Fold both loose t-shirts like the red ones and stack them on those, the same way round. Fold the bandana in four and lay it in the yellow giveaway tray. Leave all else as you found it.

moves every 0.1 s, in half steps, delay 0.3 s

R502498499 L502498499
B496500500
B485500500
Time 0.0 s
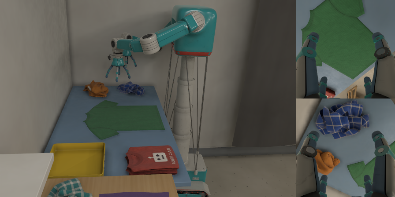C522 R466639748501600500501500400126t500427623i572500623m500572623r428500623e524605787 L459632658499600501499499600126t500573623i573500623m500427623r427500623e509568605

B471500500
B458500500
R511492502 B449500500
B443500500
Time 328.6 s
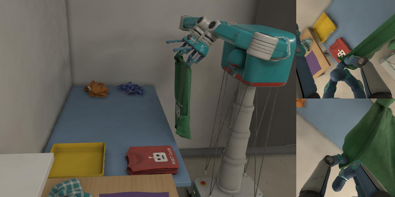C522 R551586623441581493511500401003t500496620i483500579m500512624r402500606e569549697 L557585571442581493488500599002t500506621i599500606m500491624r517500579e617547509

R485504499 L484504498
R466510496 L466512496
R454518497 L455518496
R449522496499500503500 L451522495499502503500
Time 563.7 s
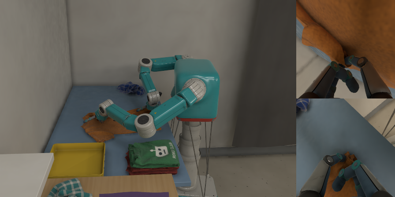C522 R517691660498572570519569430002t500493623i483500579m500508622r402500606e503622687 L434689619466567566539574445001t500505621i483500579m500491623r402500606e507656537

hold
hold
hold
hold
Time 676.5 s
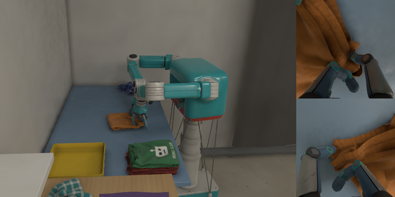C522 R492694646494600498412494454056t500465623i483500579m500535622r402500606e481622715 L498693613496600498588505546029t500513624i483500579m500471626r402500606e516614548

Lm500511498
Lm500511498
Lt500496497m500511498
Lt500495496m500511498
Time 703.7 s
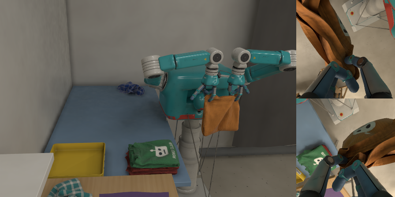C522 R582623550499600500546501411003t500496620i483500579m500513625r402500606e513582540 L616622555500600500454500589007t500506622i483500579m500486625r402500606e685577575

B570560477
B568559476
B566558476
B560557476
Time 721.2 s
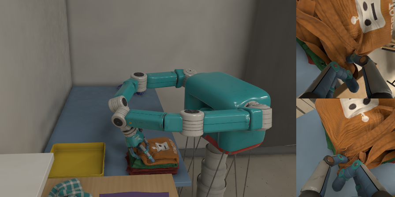C522 R498673533545589507423542451003t500496621i483500579m500513624r402500606e495620599 L506672500545589506576458549017t500511622i483500579m500481625r402500606e551618477

Lm500492499
hold
hold
hold
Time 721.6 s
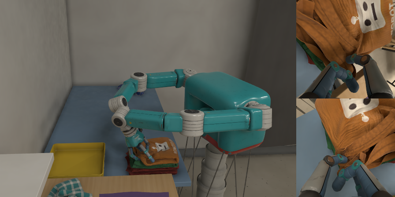C522 R498673533545589507423542451003t500496621i483500579m500513624r402500606e495620599 L506672500545589506577458549023t500510620i483500579m500473623r402500606e551618477

hold
hold
hold
Rt500494500m500504499
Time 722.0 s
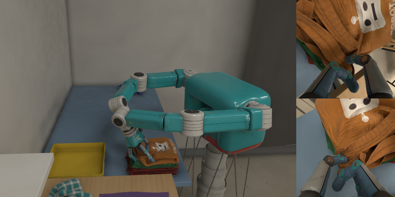C522 R498673533545589506423542451003t500496621i483500579m500513624r402500606e495620599 L506672500545589506577458549028t500509620i483500579m500468623r402500606e551618477

Rm500507500
Rt500496500m500507500
Rt500499499m500507499
Rm500507499
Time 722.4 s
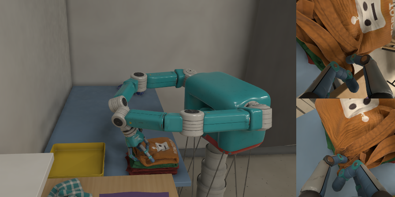C522 R498673533545589506423542451007t500493621i483500579m500514624r402500606e495620599 L506672500545589506577458549028t500509620i483500579m500468623r402500606e551618477

Rm500507499
Rm500509500
Rm500508500
Rt500500501
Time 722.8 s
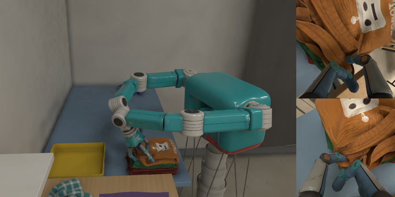C522 R498673533545589507423542451017t500491620i483500579m500521623r402500606e495620599 L506672500545589506577458549028t500509620i483500579m500468623r402500606e551618477

hold
hold
Rt500499500
hold
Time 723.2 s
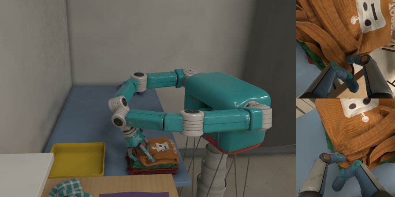C522 R498673533545589507423542451026t500491620i483500579m500530623r402500606e495620599 L506672500545589506577458549028t500509620i483500579m500468623r402500606e551618477

hold
hold
hold
hold
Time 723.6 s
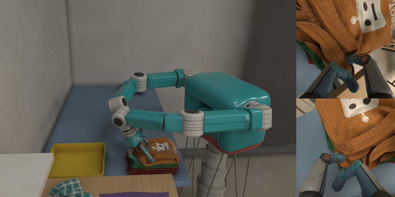C522 R498673533545589507423542451028t500490620i483500579m500531623r402500606e495620599 L506672500545589506577458549028t500509620i483500579m500468623r402500606e551618477

hold
hold
hold
hold
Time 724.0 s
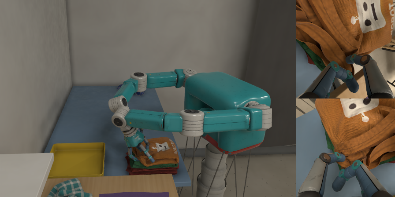C522 R498673533545589507423542451028t500490620i483500579m500531623r402500606e495620599 L506672500545589506577458549028t500509620i483500579m500468623r402500606e551618477

hold
hold
hold
hold
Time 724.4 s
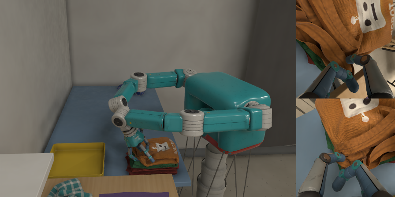C522 R498673533545589507423542451028t500490620i483500579m500531623r402500606e495620599 L506672500545589506577458549028t500509620i483500579m500468623r402500606e551618477

hold
hold
hold
hold
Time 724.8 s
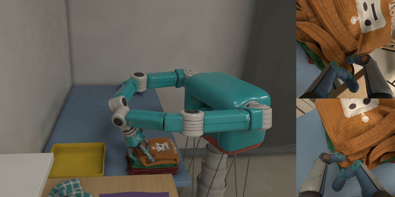C522 R498673533545589507423542451028t500490620i483500579m500531623r402500606e495620599 L506672500545589506577458549028t500509620i483500579m500468623r402500606e551618477

hold
hold
hold
hold
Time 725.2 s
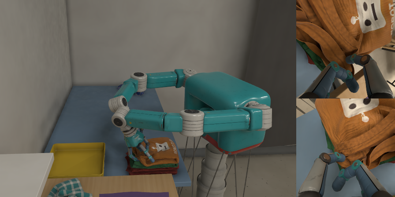C522 R498673533545589507423542451028t500490620i483500579m500531623r402500606e495620599 L506672500545589506577458549028t500509620i483500579m500468623r402500606e551618477

hold
hold
hold
hold
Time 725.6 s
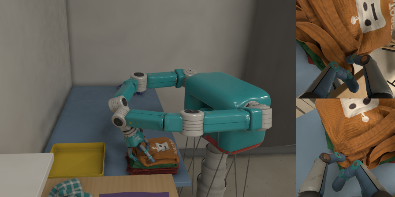C522 R498673533545589507423542451028t500490620i483500579m500531623r402500606e495620599 L506672500545589506577458549028t500509620i483500579m500468623r402500606e551618477

hold
hold
hold
Lm500492500
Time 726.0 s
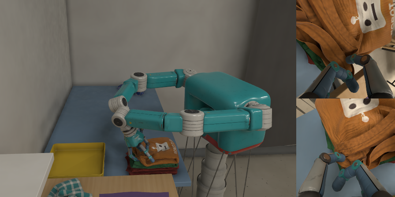C522 R498673533545589507423542451028t500490620i483500579m500531623r402500606e495620599 L506672500545589506577458549028t500509620i483500579m500468623r402500606e551618477

Lm500484501
Lm500484501
Lm500484500
Lm500485499
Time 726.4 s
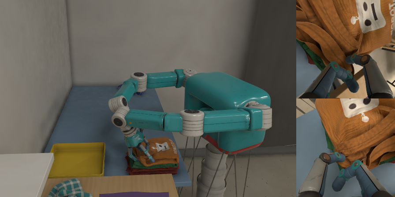C522 R498673533545589507423542451028t500490620i483500579m500531623r402500606e495620599 L506672500545589506576458549029t500509620i483500579m500467623r402500606e551618477

hold
Lt500501501
Lt500503503m500497500
Lt500504503
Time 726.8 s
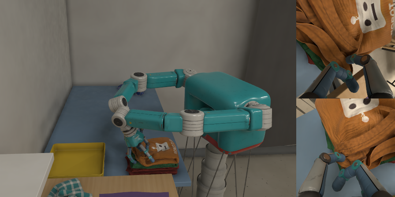C522 R498673533545589507423542451028t500490620i483500579m500531623r402500606e495620599 L506672500545589506577458549051t500509620i483500579m500445624r402500606e551618477

hold
hold
hold
hold
Rm500512500
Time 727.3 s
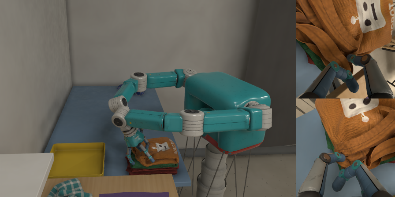C522 R498673533545589507423542451028t500490620i483500579m500531623r402500606e495620599 L506672500545589506577458549059t500513623i483500579m500441623r402500606e551618477

Rm500516501
Rm500516501
Rm500516500
Rm500515499
hold
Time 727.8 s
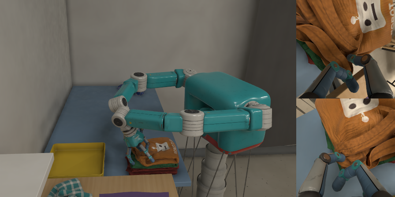C522 R498673533545589507423542451041t500490620i483500579m500545624r402500606e495620599 L506672500545589506577458549059t500513623i483500579m500441623r402500606e551618477

Rt500499501
Rt500497503
hold
hold
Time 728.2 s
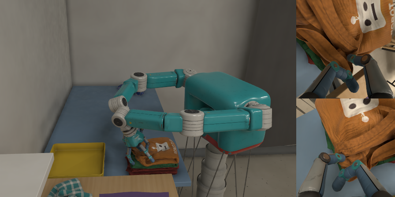C522 R498673533545589507423542451055t500490620i483500579m500558623r402500606e495620599 L506672500545589506577458549059t500513623i483500579m500441623r402500606e551618477

hold
hold
hold
hold
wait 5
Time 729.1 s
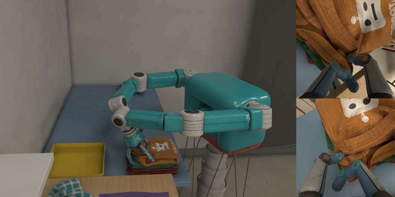C522 R498673533545589507423542451059t500487623i483500579m500559623r402500606e495620599 L506672500545589506577458549059t500513623i483500579m500441623r402500606e551618477

hold
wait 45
R501492502499500503500 L503490501500500504500
R503484501496500506500 L503484501498500507500
R504480500495502508500 L502480499499500509500
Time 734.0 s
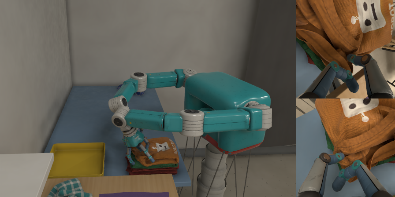C522 R498673533545589507423542451059t500487623i483500579m500559623r402500606e495620599 L506672500545589506577458549059t500513623i483500579m500441623r402500606e551618477

R503480501495502508500 L503480501499500509500
R503478501495500508500 L503480501499500509500
R504478500495500510500 L502480499498500511500
R506480500494502513500 L504480500499500513500
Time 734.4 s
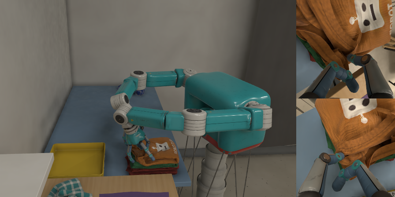C522 R498670533541591504421537451059t500487623i483500579m500559623r402500606e494619601 L506669500540591506579462549059t500513623i483500579m500441623r402500606e552616474

R504480500492502514500 L504480500497500514500
R505482502492500514500 L504482500498500516500
R505484502493502516500 L503486503498500518500
R509488501492502518500 L507490502498500518500
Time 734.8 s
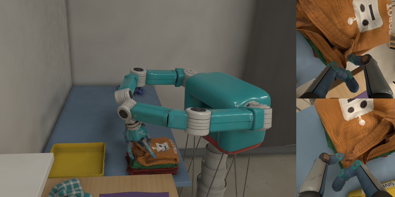C522 R498667533533594500418528450059t500487623i483500579m500559623r402500606e493615604 L506666500532595505582470549059t500513623i483500579m500441623r402500606e554612469

R511494500490502519500 L509494501496500519500e518480474
R516496502491502521500e499476520 L515496505495500521500
R520496503492502523500 L524498506495500526500
R527496502491502527500 L533498507496500527500
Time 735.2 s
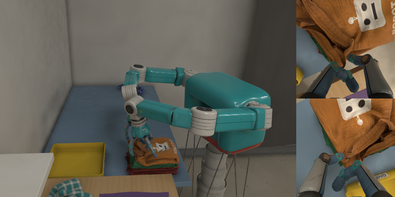C522 R499664533519598493415513450059t500487623i483500579m500559623r402500606e493611609 L507664500518598502585483550059t500513623i483500579m500441623r402500606e559607462

R530500505489502528500 L536498510494500528500
R530498505489502528500 L537498511493500526500
R530498505489502526500 L537500513493500526500
R529500504488502524500 L534502510493500526500
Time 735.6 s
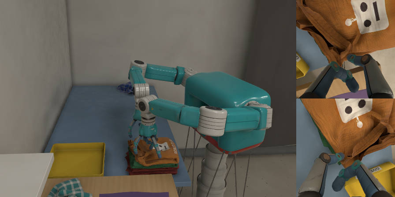C522 R504664533500599486413492451059t500487623i483500579m500559623r402500606e493605612 L512664502498600498586503550059t500513623i483500579m500441623r402500606e565603453

R523502504488502524500 L529504508493500526500
R519514505486500525500 L524516506492500524500
R519524504483500524500 L519526505492500524500
R517528504486502520500 L516530507493500522500
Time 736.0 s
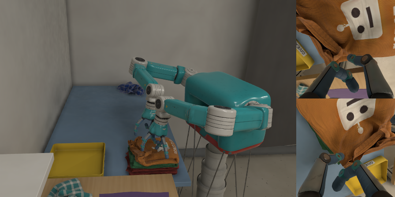C522 R509665534480595477416472454059t500487623i483500579m500559623r402500606e493602612 L519665504478597493584523549059t500513623i483500579m500441623r402500606e570600449

R512526504489502515500 L512528504494500517500
R500516500491500510500 L503518501
R489504498 L490504497499500503500
R473496496e498496511 L472496494
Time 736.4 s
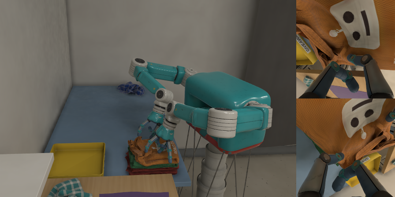C522 R512671534466588468421455458059t500487623i483500579m500559623r402500606e493605611 L522671505462592488579539548059t500513623i483500579m500441623r402500606e570602448

R458492493e501490513 L460492490
R454486492e499492515 L453486490e493498509
R454484492 L453480488e495492508
R456488491 L453484488e493494509
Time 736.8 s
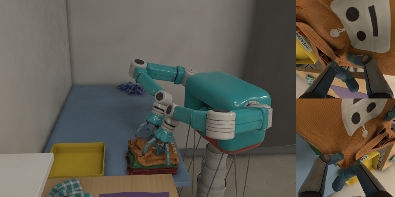C522 R507671533465587466422452459059t500487623i483500579m500559623r402500606e493605612 L517672504461591487578540548059t500513623i483500579m500441623r402500606e569603448

R457500493 L455496490
R457506493 L453502490
R458510493 L454504492
R463512493 L457508493
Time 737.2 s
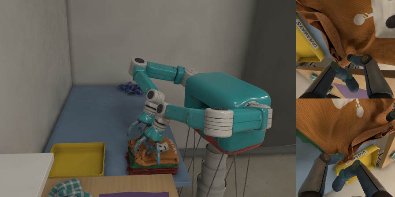C522 R497669532465587466422453459059t500487623i483500579m500559623r402500606e493604615 L507669501461591488578540548060t500513623i483500579m500441623r402500606e568602450

R466512494 L456510491
R463508493 L456508491
R461506494 L456504491
R469502497 L464502495
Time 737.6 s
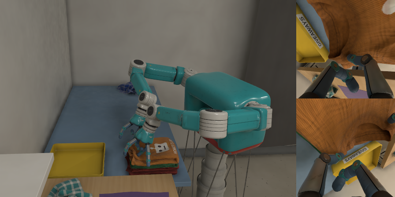C522 R487673530465587466422453459059t500487623i483500579m500559623r402500606e492608617 L495672499461591488578540548060t500513623i483500579m500441623r402500606e564606454

R480498499 L475500497
R490490502 L489490500
R499482503499500498500 L497480503500502500500
R500472506501500497500e503480507 L500472504499500498500e498480507
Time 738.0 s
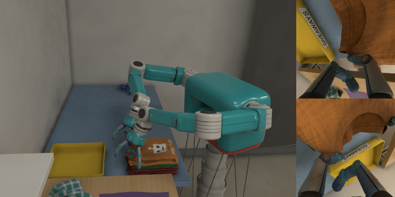C522 R480674529465587466422453458059t500487623i483500579m500559623r402500606e491609617 L488673498462592488578539548060t500513623i483500579m500441623r402500606e561609457

R501466508501498497500e503478507 L500468506500500496500
R501462508500498496500e502480512 L500464506500500496500
R500462511500500494500e502482512 L500460506500500496500
R499460509500500496500 L500460506500500494500
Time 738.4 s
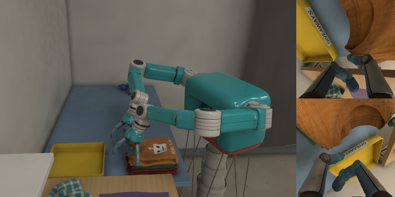C522 R479669530466588466422454458059t500487623i483500579m500559623r402500606e492606618 L486668498463592488579538548060t500513623i483500579m500441623r402500606e560606459

R501464508502500495500 L503464507500500494500
R502476506 L501476504501500497500
hold
hold
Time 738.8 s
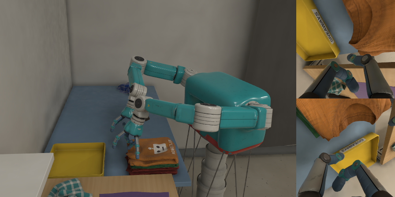C522 R479662532470590467420458457059t500487623i483500579m500559623r402500606e492602621 L486661500467594488581535548060t500513623i483500579m500441623r402500606e560602461

hold
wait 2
R503494501 L504492500499504498500
R504492505502500499500 L509488501499510496500
R507490506 L511484500498514494500
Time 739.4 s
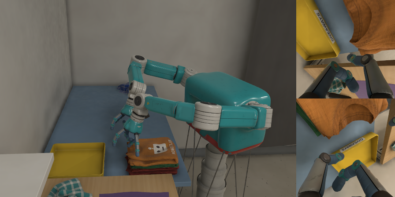C522 R479661532471590467420458457059t500487623i483500579m500559623r402500606e493602621 L486660500467594489581534548060t500513623i483500579m500441623r402500606e560602461

R507490506504500499500 L513484499500516494500
R506490504503500497500 L513482499500516494500
R508490503503500497500 L514482499500516494500
R509490507504502499500 L514480499497518493500
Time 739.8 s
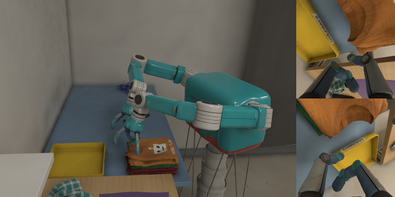C522 R480660533471591469419460457059t500487623i483500579m500559623r402500606e493601621 L488657499469595491586532540060t500513623i483500579m500441623r402500606e561601460

R507490508504502499500 L514482499497520493500
R507490508503502497500 L514482499500522494500
R509488507503500497500 L517482500500522494500
R511488506504500499500 L518482497497522493500
